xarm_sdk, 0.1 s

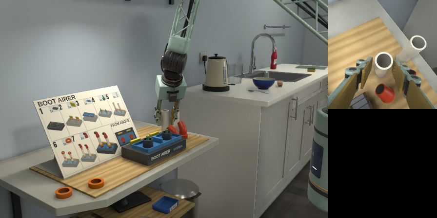R 738 -277 97, 19 -47 -86, -92 -39 0, 52. Base. Camera 486 1211 518, 17 -96 -24, -99 -17 0
arm.set_servo_cartesian([737.5, -276.6, 96.7, 179.7, -30.3, -66.9])
arm.set_gripper_position(253)
base.move(0.0, 0.0, 0.0)

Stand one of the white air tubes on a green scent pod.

arm.set_servo_cartesian([738.8, -278.6, 88.6, 180.0, -30.4, -66.9])
base.move(0.0, -0.2, 0.0)
